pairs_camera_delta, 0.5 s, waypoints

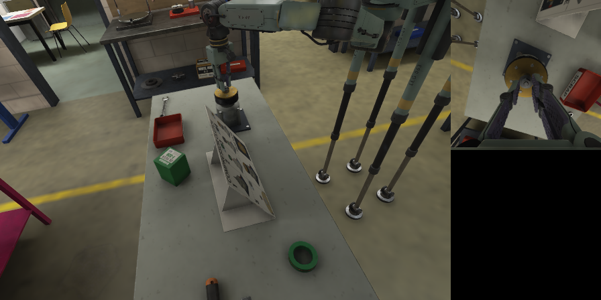R -4 -257 916, 11 71 69, -84 44 -32, 23. Base. Camera 638, -11 -71 -69

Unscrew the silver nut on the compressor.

position x=+2 y=+0 z=+0 rotation rx=+5.5 ry=+34.3 rz=+33.3 | base forward=+0 left=-1 turn_left=+0.0
